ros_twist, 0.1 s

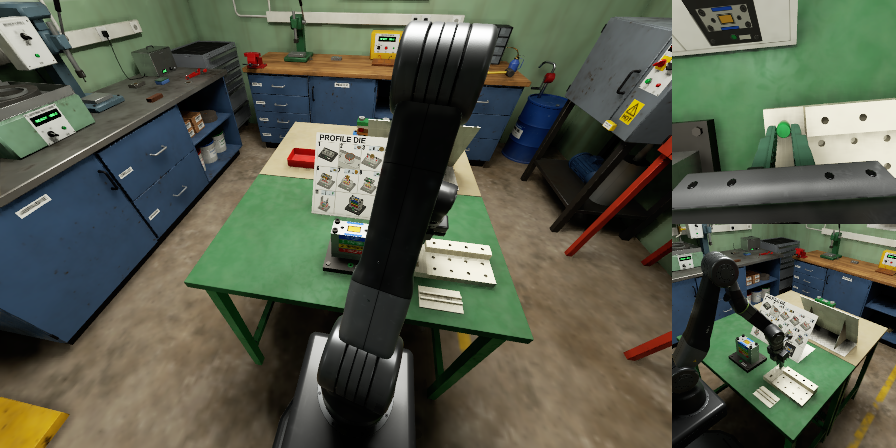R 502 -146 926, 24 0 -97, 1 -100 0, 17. Base. Camera -88 14 1538, 70 13 -70, 18 -98 0

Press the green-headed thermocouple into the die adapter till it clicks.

twist: {linear: {x: 0.000, y: 0.000, z: 0.000}, angular: {x: 0.00, y: 0.00, z: 0.00}}
gripper: {position: 0.000}
cmd_vel: {linear: {x: 0.000, y: 0.000}, angular: {z: 0.00}}
